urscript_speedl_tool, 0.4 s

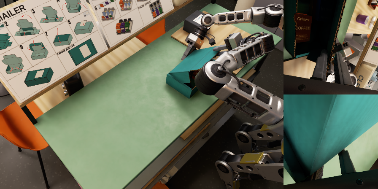R 216 885 863, -47 71 -52, -48 -71 -52, 26. L 323 733 758, -54 67 51, -49 -74 46, 14. Base. Camera 925, 0 81 59, 100 0 0

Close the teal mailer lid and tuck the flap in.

speedl(in_tool([0.000, 0.000, 0.000, 0.00, 0.00, 0.00]), a=5) # right
rq_move(194) # right
speedl(in_tool([0.000, 0.000, 0.000, 0.00, 0.00, 0.00]), a=5) # left
rq_move(238) # left
set_base([0.000, 0.000, 0.000])
